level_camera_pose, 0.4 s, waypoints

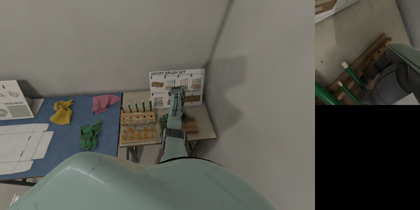R 145 882 474, -35 82 -45, 90 44 9, 5, tips 20 39 149, 21 74 151, 8 52 89, -13 48 80. Base. Head 40 54. Camera 1677, 0 81 58, 100 0 0
R536720369465582455590544509005t500500500i500500500m500500500r500500500 B500500500 E500500

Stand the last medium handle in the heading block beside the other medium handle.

R536721368465582455590544509001t500504500i500496500 E499500
